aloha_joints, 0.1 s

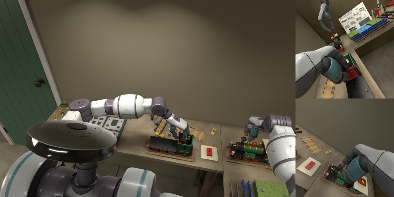R joints 70 101 -41 100 97 -54 2, 600 -682 256, 0 0 -100, 100 1 0, 13, tips 22 41 153, 34 75 155, 9 74 154. L joints 106 10 -82 94 85 -54 -6, 607 -312 143, -2 -10 -99, -3 99 -10, 11, tips 21 -42 153, 34 -73 154, 9 -74 154. Torso joints 441. Base. Camera -212 -284 1115, 75 15 -64, 21 -98 1
[1.849, 0.172, -1.431, 1.646, 1.486, -0.946, -0.112, 0.09, 0.021, -0.042, 0.153, 0.034, -0.073, 0.154, 0.009, -0.074, 0.154, 1.225, 1.771, -0.718, 1.742, 1.701, -0.944, 0.034, 0.11, 0.022, 0.041, 0.153, 0.034, 0.075, 0.155, 0.009, 0.074, 0.154, 0.441, 0.000, 0.000, 0.000]

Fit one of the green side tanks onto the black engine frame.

[1.866, 0.178, -1.419, 1.655, 1.502, -0.960, -0.101, 0.17, 0.022, -0.036, 0.153, 0.034, -0.080, 0.154, 0.009, -0.080, 0.154, 1.225, 1.773, -0.719, 1.743, 1.702, -0.943, 0.034, 0.11, 0.021, 0.041, 0.153, 0.034, 0.074, 0.155, 0.009, 0.074, 0.154, 0.441, 0.000, 0.000, 0.000]
